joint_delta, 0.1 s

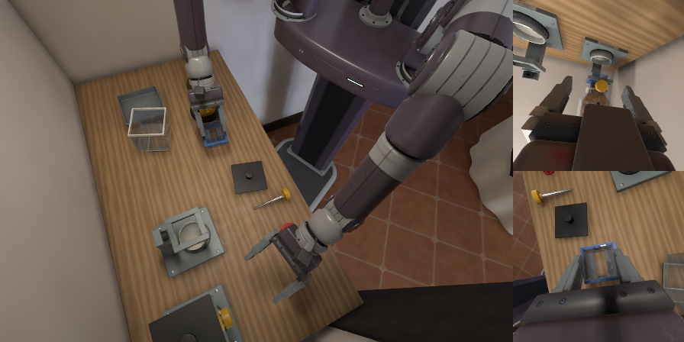R joints 25 34 50 95 95 34 6, 396 -207 109, 30 47 -83, 83 -56 -2, 57. L joints 4 49 32 80 153 35 11, 632 170 157, 76 -21 -62, 26 96 0, 94. Torso joints 825. Base. Camera 703 151 757, -39 -23 -89, -62 78 7

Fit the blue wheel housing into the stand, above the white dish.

R431452507512616482557490 B500500500
